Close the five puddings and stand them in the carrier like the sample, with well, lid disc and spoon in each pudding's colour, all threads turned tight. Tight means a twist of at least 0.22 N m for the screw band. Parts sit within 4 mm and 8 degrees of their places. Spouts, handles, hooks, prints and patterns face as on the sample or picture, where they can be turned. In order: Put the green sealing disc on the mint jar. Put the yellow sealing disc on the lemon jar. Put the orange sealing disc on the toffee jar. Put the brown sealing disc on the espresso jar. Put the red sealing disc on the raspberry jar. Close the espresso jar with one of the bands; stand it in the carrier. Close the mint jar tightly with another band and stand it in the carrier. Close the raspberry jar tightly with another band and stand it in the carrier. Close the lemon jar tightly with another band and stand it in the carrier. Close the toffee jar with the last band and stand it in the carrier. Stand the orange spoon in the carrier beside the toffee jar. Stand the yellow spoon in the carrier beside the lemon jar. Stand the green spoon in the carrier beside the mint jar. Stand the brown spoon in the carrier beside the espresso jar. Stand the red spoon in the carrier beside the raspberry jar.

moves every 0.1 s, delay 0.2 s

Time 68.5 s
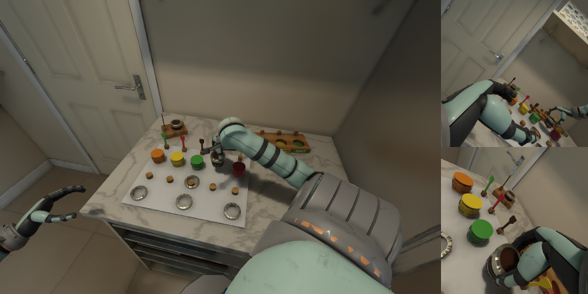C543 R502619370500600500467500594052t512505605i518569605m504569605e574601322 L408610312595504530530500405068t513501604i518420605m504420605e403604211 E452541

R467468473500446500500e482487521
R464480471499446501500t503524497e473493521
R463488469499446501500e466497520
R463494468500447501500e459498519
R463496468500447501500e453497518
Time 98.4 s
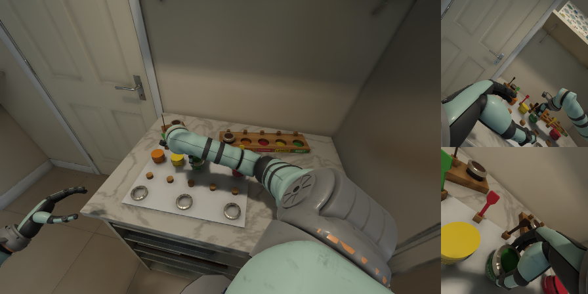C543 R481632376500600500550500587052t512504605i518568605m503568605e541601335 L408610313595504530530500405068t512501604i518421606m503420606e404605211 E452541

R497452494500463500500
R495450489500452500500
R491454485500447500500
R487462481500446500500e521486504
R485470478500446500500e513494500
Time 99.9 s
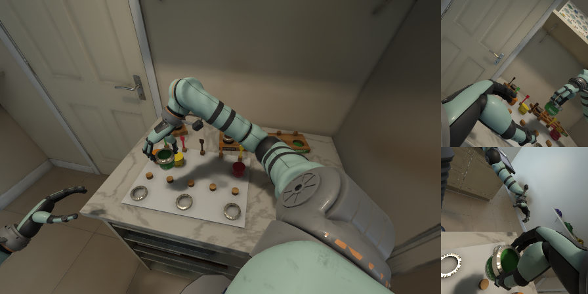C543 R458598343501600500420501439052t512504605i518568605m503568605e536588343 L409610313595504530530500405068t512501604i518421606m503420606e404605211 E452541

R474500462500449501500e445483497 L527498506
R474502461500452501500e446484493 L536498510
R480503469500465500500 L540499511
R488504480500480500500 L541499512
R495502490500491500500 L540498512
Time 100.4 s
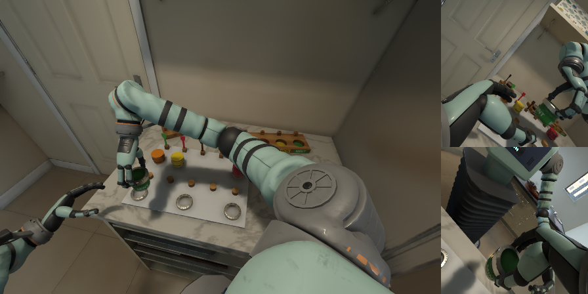C543 R445600326500600500494500400052t512504605i518568605m503568605e513581343 L422610317595503530530500405068t512501604i518421606m503420606e408608211 E452541

L539498512
L531499509
R502498500500501501500 L520499505
L510498502
hold
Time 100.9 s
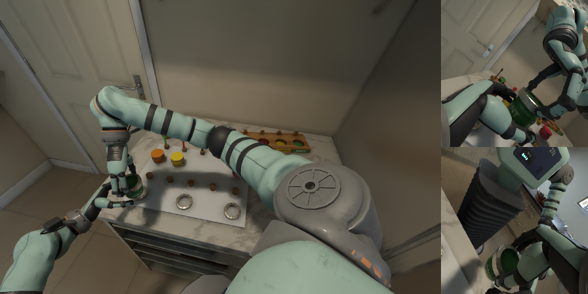C543 R443601322500600500506500400052t512504605i518568605m503568605e506580341 L441610323595504530530500405068t512501604i518421606m503420606e415612214 E452541

hold
L500499498
hold
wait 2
R501499499
hold
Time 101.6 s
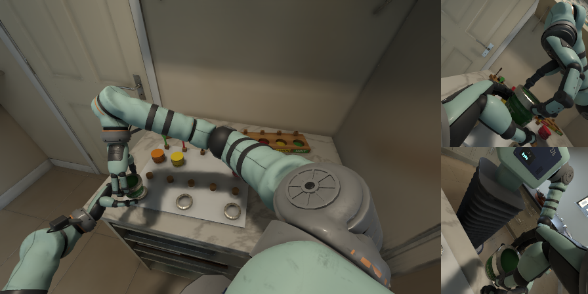C543 R443601322500600500506500400052t512504605i518568605m503568605e506580341 L442610323595504530530500405068t512501604i518421606m503420606e415612215 E452541

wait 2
Lt500495500i500504500m500504500
hold
Lt500495500m500505500
Lt500495500i500503500m500505500
Lt500495500i500504500m500505500
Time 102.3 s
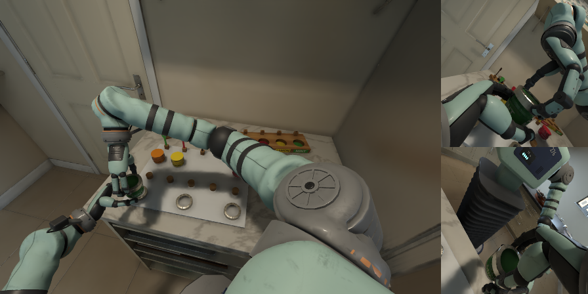C543 R443601322500600500506500400052t512504605i518568605m503568605e507580341 L442610323595504530530500405061t513497604i518424606m503424606e415612215 E452541

Lt500495500m500505500
Lt500495500i500504500m500505500
Lt500496500i500504500m500505500
Lt500496500i500504500m500506500
Lt500501500i500501500m500500499
Lt500492500i500504500m500502499
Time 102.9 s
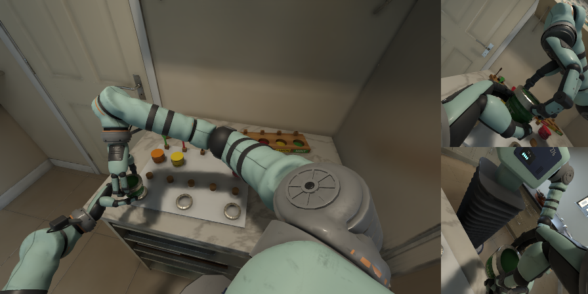C543 R443601322500600500506500400052t512504605i518568605m503568605e507580341 L442610323595504530530500405047t513490604i518429606m503431606e415612215 E452541

Lt501483498i500509499m500505499
Lt502477495i500514498m500508498
Lt502479496
R500498499500508500500 Lt502478495i500515498m501510498
R500498498500523500500
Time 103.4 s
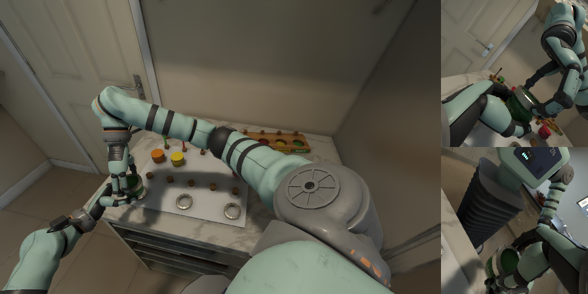C543 R443601322500600500506500400052t512504605i518568605m503568605e507580341 L442610323595504530530500405044t513488605i518431605m503432605e415612215 E452541

R500499498500536500500
R500499499500546500500
R500499499500551500500
R500499500500552500500e526519496
R499499500500552500500
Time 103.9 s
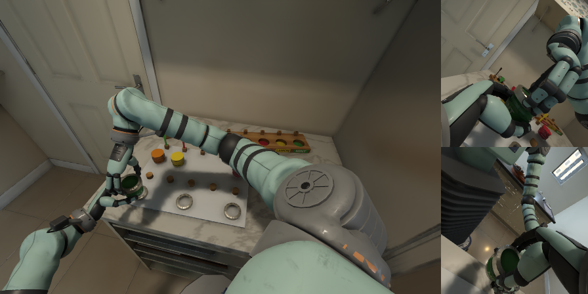C543 R442601322500600500457500410052t512504605i518568605m503568605e515587341 L442610323595504530530500404043t513488604i518432605m504432605e415612215 E452541

R499499500500552500500i499485497m501492498e517509498
R499499500501551500500e510504499
R500499500501552500500
R500499500500552500500e493493503
R500499500500552500500
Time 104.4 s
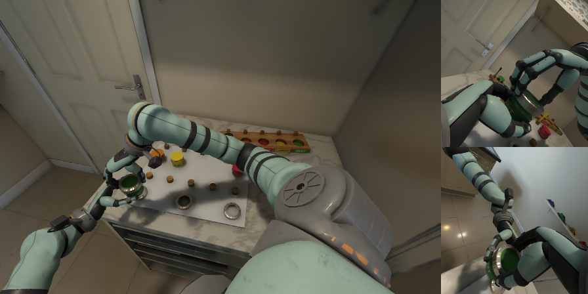C543 R441601323500600500401500486052t512504605i517568605m503569605e526593340 L442610323595504530530500404043t513488604i518432605m504432605e415612215 E452541

R501499500500552499500
R501498499500552499500
R500498499501547499500e468449513
R501498499501538499500e472433514
R502498501501527499500e480443509
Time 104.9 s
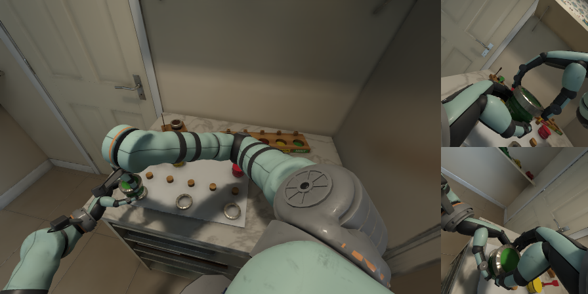C543 R441601323500600499434501575052t512504605i517568605m503569605e516584343 L442610323595504530530500404043t513488604i518432605m504433605e415612215 E452541

R502498501500513500500
hold
hold
R501498499500497500500e502500501 Lt501483497i499510499m500506499
R501498499500495500500e504501501 Lt500494500i500503500m500502500
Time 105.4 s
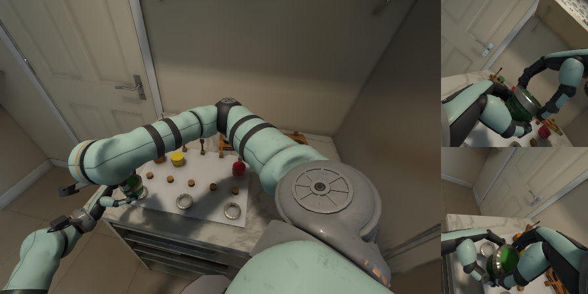C543 R442601324500600500469500595052t513504605i517568605m503568605e508563347 L442610323595503530530500405043t513488604i518432605m504433605e415612215 E452541

R501498499500496499500 Lt500501500i500499500m500499500
Lt500501500m500499500
Lt500501500i500498500m500498500
Lt500502500i500498500m500498500
Lt500506500i500495500m500495500
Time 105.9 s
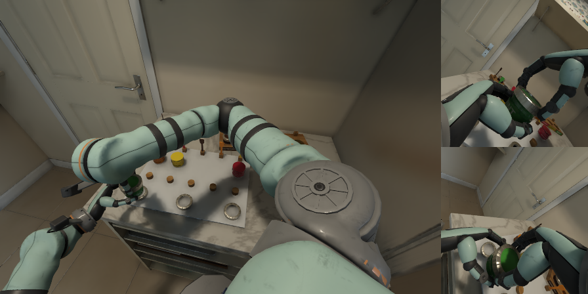C543 R442601324500600500464500593052t513504605i517568605m503568605e509563347 L442610323595504530530500405047t514490604i518430606m504432605e415612215 E452541

R500498498500497500500 Lt499512500i500490500m500490500
R500498497500485500500e512514502 Lt499509500i500492500m500491500
R500498497500471500500t499522498i500485498m501493499 L501498499
R501498498500459500500 Lt500501500
R501499498500452500500
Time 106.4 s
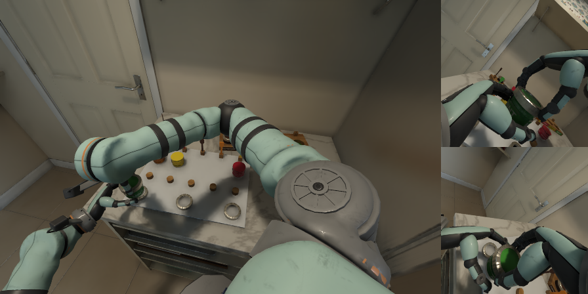C543 R442601324501600500455501589052t513504605i517568605m503568605e511565348 L442610323595503530530500405066t513500605i518421606m504423606e415612215 E452541

R501499498500449501500
R501498498500449501500
R501498498500449501500
R500498497499449500500e508507498
R500498497499449500500
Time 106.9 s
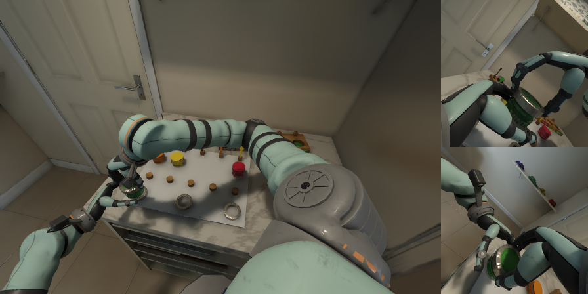C543 R441602323501600500402501522052t511504605i518568605m504569605e528579347 L442610323595504530530500405068t513501605i518420606m503421605e415612215 E452541

R501498497500449500500t502522498m500492499
R502498498500449500500e478500498
R502498498500449500500
R501498498500449500500
R501497498500450500500
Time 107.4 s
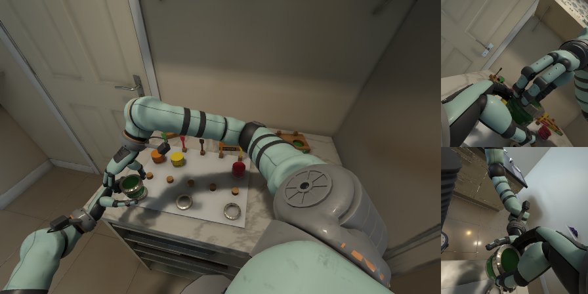C543 R442602322501600500426501432052t512504605i518568605m504569605e525580346 L442610323595504530530500405068t513501605i518420606m503421605e415612215 E452541

R501497499500457500500
R501498499501468500500t503522499
R501498499501482500500
hold
hold
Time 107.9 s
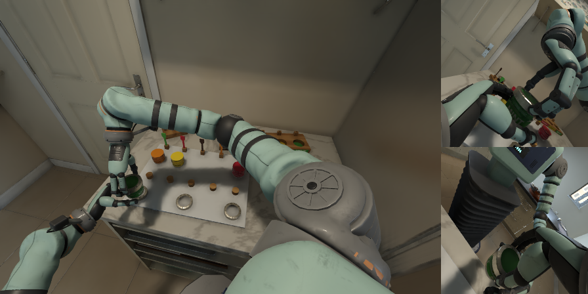C543 R443601322500600500504500400052t513504605i518568605m504568605e509572345 L442610323595503530530500405068t513501605i518420606m503421605e415612215 E452541

hold
hold
hold
R501498498 Lt500496500i500504500m500505500
hold
Lt500496500m500505500
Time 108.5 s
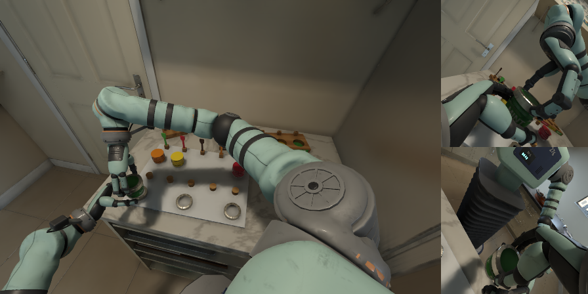C543 R443601322500600500506500400052t513504605i518568605m504568605e509572345 L442610323595504530530500405068t513501605i518420606m503421605e415612215 E452541

Lt500496500i500504500m500505500
Lt500496500m500505500
Lt500496500i500504500m500505500
Lt500496500i500504500m500505500
Rt500523498 Lt500496500i500504500m500505500
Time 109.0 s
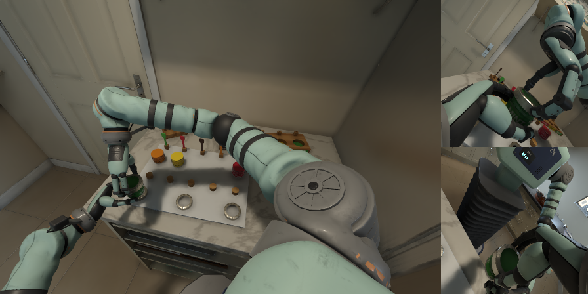C543 R443601322500600500505500400052t513504605i518568605m504568605e509572345 L442610323595504530530500405054t513495605i518427606m504429605e415612215 E452541

Lt500496500i500504500m500505500
Lt500501500i500504500m500501500
Li500504500
Lt500495500i500502500m500503499
Lt500486499i500507499m500506499
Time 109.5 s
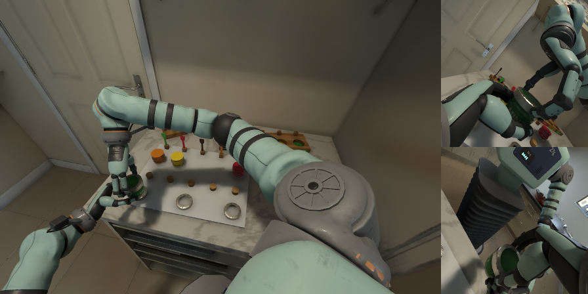C543 R443601322500600500505500400052t513504605i518568605m504568606e509572345 L442610323595504530530500405048t513493605i518431606m504433606e415612215 E452541

Lt501478497i500513498m500508498
R500498499500506500500 Lt501478496i500514498m500508498
R500498499501518500500 Lt502477496i499515498m500510498
R500499499501530500500e521514502
R500499499500538501500 Li499515497
R500498499500541501500
R500498499500542500500e527511502
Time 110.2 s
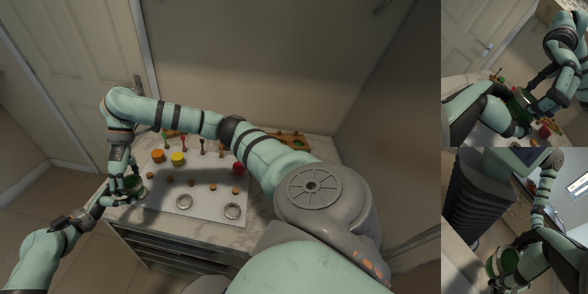C543 R443601322501600501480501402052t512504605i518568605m504569606e514575346 L442610323595503530530500405044t513490605i517433606m503434606e415612215 E452541

R499499499500539500500
R499499499500532501500t503522498
R500498499500521501500
hold
hold
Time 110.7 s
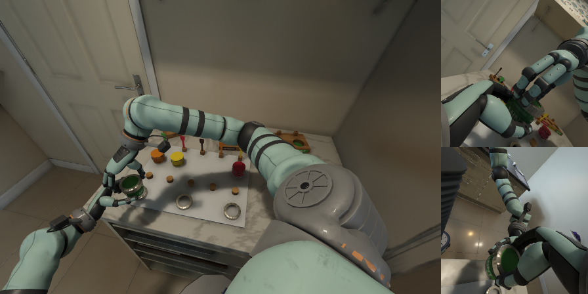C543 R442601322500600501420501440052t512504605i518568605m504569606e527580347 L442610323595504530530500404044t513490605i517433605m503434606e415612215 E452541

R500498499500500500500
hold
R501498498500499500500 Lt500489499i500508499m500505499
R501498498500496500500 Lt499500500i500501500m500501500
R500498498500495500500 Lt500501500i500499500m500499500
Lt500501500i500498500m500498500
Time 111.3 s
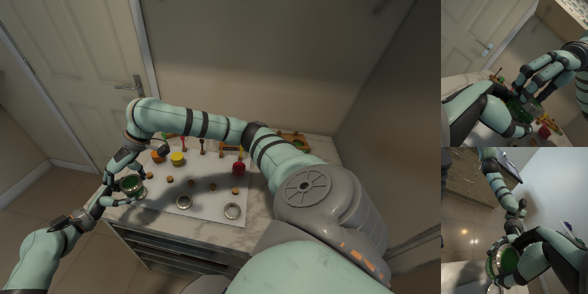C543 R442601322500600500416500445052t513504605i518568605m504569606e528580347 L442610323595504530530500404045t513491605i517433605m503434606e415612215 E452541

Lt500501500i500497500m500497500
R501498499 Lt500502500i500497500m500497500
R501498499500488500500 Lt500507500i500492500m500490500
R502499498500468500500 Lt500508500i500491500m500489500
R501498498500466500500
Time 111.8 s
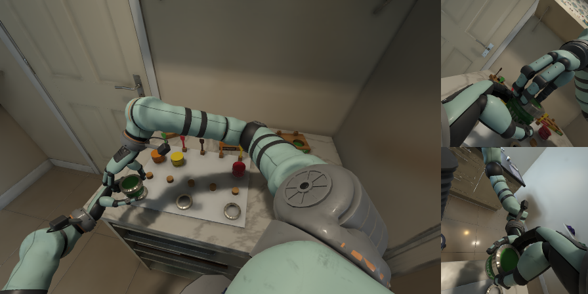C543 R442601322500600500418500442052t514504605i518568605m504568606e528580347 L442610323595504530530500405050t513494605i517430605m503431606e415612215 E452541

R499498498500482500500
R500498499
Li501499500
Rt500522498
hold
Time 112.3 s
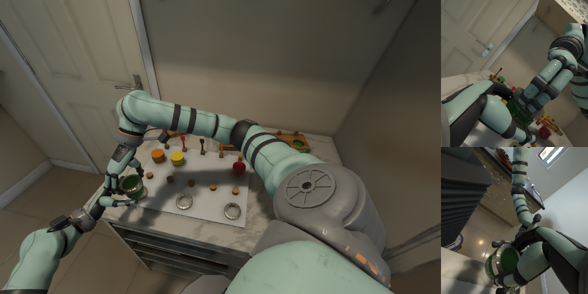C543 R442602322500600500446500416052t514504605i518568605m504568606e522578346 L442610323595503530530500405068t513502605i517421605m503421606e415612215 E452541

hold
hold
R500498498 Lt500496500i500505500m501504500
hold
Lt500496500i500505500m500505500
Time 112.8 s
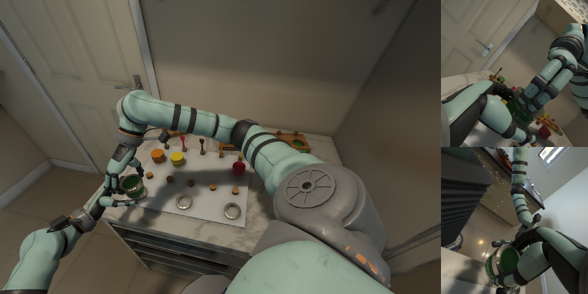C543 R442601322500600500446500416052t513504605i518568605m504568606e522578347 L442610323595504530530500405069t513502605i518420605m503421606e415612215 E452541

Lt499496500i500505500m500505500
Lt499496500i500505500m500505500
Lt500496500i500505500m500505500
Lt500496500i500505500m500505500
Lt500496500i500505500m500505500
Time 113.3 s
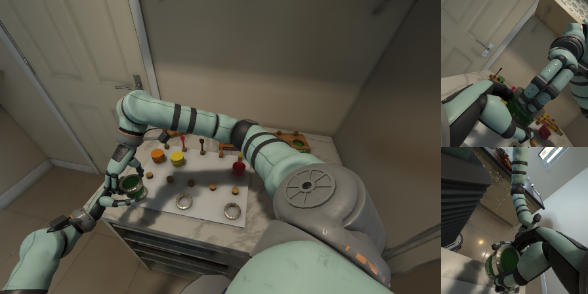C543 R442601322500600500446500416052t513504605i518568605m504568606e522578347 L442610323595504530530500405055t513496605i518428605m504428606e415612215 E452541

Lt500496500i500505500m500506500
Lt500501500i500499500m500506500
Lt500499500i500501500m500501500
Lt501484499i499510499m500504499
Lt502469494i499520496m500509497
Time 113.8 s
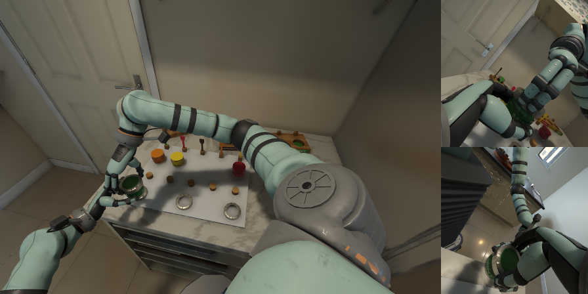C543 R442601322500600500446500416052t513504605i518568605m504568606e522578347 L442610323595504530530500405047t513493605i518432605m504434606e415612215 E452541

Lt503460488i499526493m500513495
Lt503462488
Lt504461487i500527492m501516495
hold
hold
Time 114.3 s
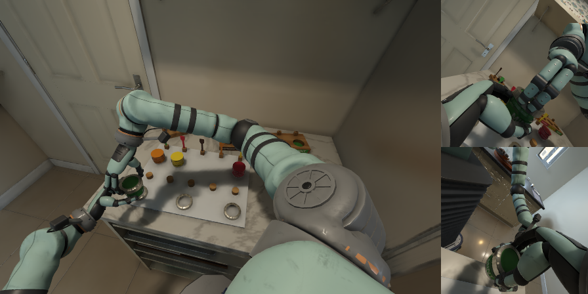C543 R442601322500600500446500416052t513504605i518568605m504568606e522578347 L442610323595504530530500405043t512489605i517434605m503435605e415612215 E452541

hold
R500499499501513500500e506505499
R500499499501527500500
R500499499500536500500
R500499500500540500500
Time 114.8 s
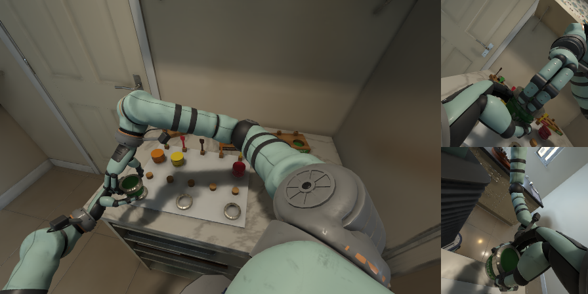C543 R442601322500600500440500420052t513504605i518568605m504569606e523579346 L442610323595504530530500405043t512489605i519434605m504435605e415612215 E452541

R500498500500536500500e513501501
R500498499500529500500
R499499500500523500500
R499499500500519501500
R500498500500512501500t509522499m499490498
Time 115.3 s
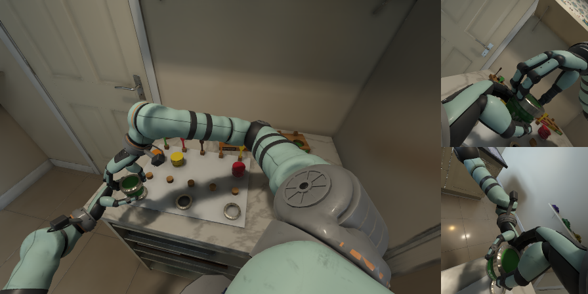C543 R442601322501600500404501473052t509504605i519568605m505569606e530579347 L442610323596504529529500404043t513489605i519433605m504435605e415612215 E452541

hold
Rt513522499
R500499500t514523499
R500499500501501499500 Lt502471493i499522495m500513497
R500499500501497499500t514523498m499491498 Lt501490499i499507499m500504499
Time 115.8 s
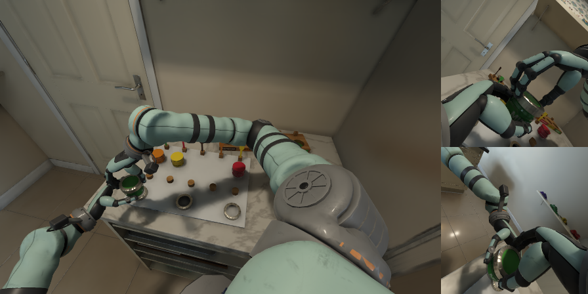C543 R442601322500600499401499489051t506504604i520567605m504569606e531579348 L442610323596504528528500404043t513489604i519433605m504434605e415611216 E452541

R500499500501494500500 Lt500501500i500499500m500499500
R500499499500496500500 Lt500501500i500499500
R501499499 Lt501502500i500498500m500498500
Rt501522498i498485498m501493499 Lt501501500i500497500m500497500
Lt501505500i500494500m500495500
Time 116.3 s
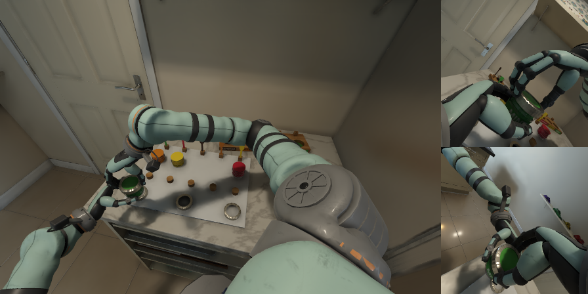C543 R441602323500600500401500483051t518504605i519568605m502568605e531579348 L442610323596504529529500404047t512492604i518432605m504433606e415612215 E452541

Rt497522498m501494499 Lt501509500i500490500m500490500
Lt501512500i500489500m499489500
Rt496522498 Lt500506500i499494500m499493500
R501497499 L499498498t500501500i499499500
R505494504500501500500 L493498496
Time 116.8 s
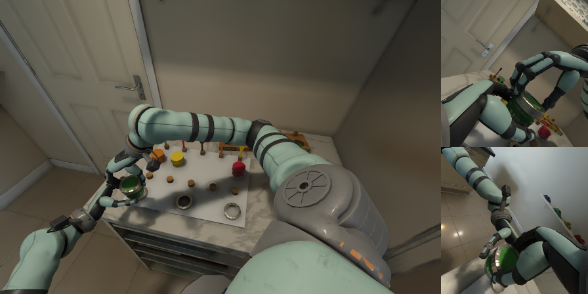C543 R442602323500600500401500483051t518504605i517568605m502567605e531579348 L442610323595504530530500405066t513501605i518421606m504423606e415612215 E452541

R510490512500503500500t497522498m502493498 L485499494
R519490525500505500500 L474499490t499499500
R529492537500507500500 L466498487e486493493
R535494543500509500500 L462498486
R538496545501511499500e543490496 L461499486
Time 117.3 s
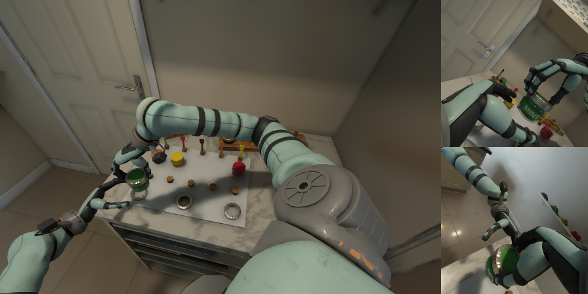C543 R446599329500600500401500488051t514504605i517568605m503569605e538576349 L435610321595503530530500405069t513502605i518420606m503421606e413611213 E452541

R540497545501513499500 L461498486
R541498543500514500500 L462498486
R542499541500514500500 L470498489
R544499540501515499500 L480498492
R545498539501516499500e533484486 L491498495
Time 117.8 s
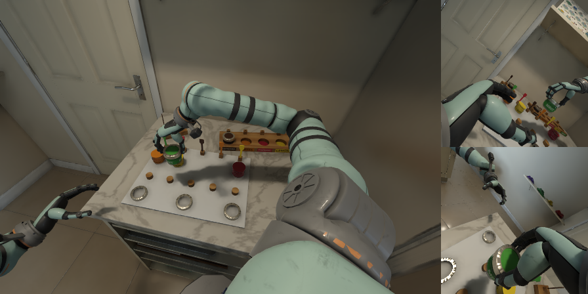C543 R467598354500600499400500509052t513505605i518568605m503569605e562568346 L413610314595504530530500405068t512501605i518420606m503421606e406606211 E452541

R546498537500517499500
R548498535500518499500 L501499499
R549498534501519500500
R550498532501519500500e523490483
R551499531500519499500e521498484
